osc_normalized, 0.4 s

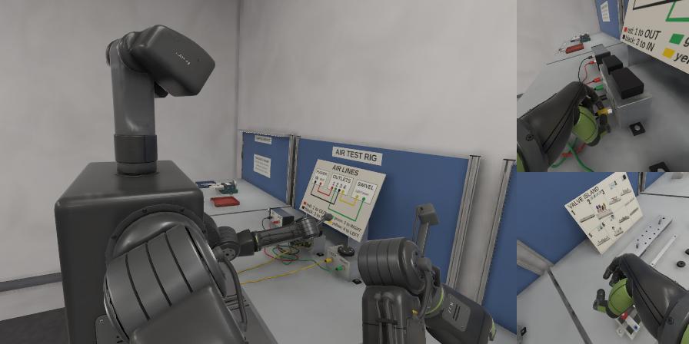R 476 -267 222, 57 50 -66, 50 -84 -21, 12, tips 17 28 107, 17 67 108, 6 43 74, -10 40 66, -22 39 60. L 649 354 30, 44 18 -88, 4 -98 -18, 2, tips 18 -35 106, 19 -57 107, 7 -45 63, -10 -43 56, -22 -41 51. Base. Camera 10 -482 535, 43 88 -18, 90 -43 4

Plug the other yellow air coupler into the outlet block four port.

[0.000, 0.000, 0.000, 0.000, 0.000, 0.000, 0.75, 0.000, 0.000, 0.000, 0.000, 0.000, 0.000, 0.000, 0.000, 0.000, 0.000, 0.000, 0.000, 0.000, 0.000, 0.000, 0.007, -0.003, 0.003, 0.000, 0.000, 0.000, 1.00, 0.007, -0.011, -0.001, 0.002, 0.016, -0.005, 0.000, 0.000, 0.000, 0.000, 0.000, 0.000, 0.000, 0.000, 0.000, 0.000, 0.000, 0.000]
